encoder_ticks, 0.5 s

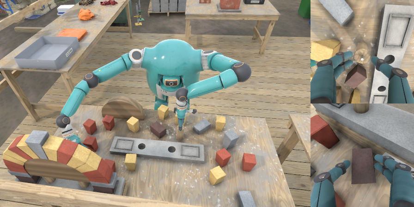R joints 79 70 -67 47 130 -51 29, 691 -446 831, 51 40 -76, 62 -79 1, 57, tips 0 -37 146, 12 37 147, -12 37 147. L joints 127 55 -103 119 -79 66 85, 409 87 883, 0 1 -100, 100 0 0, 44, tips 0 31 146, 12 -31 147, -12 -31 147. Torso joints 418. Base. Camera 1215 91 1795, -72 -14 -68, -15 99 -4
2951,2847,1289,2578,3529,1467,2378,57,0,-37,146,12,37,147,-12,37,147,3492,2674,876,3401,1147,2799,3015,44,0,31,146,12,-31,147,-12,-31,147,418,0,0,2048

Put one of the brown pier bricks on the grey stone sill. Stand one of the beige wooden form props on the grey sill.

2922,2801,1309,2520,3536,1472,2331,36,0,-4,135,12,11,141,-12,11,141,3448,2644,847,3388,1086,2760,3037,21,0,4,137,12,-11,142,-12,-10,142,418,0,0,2048
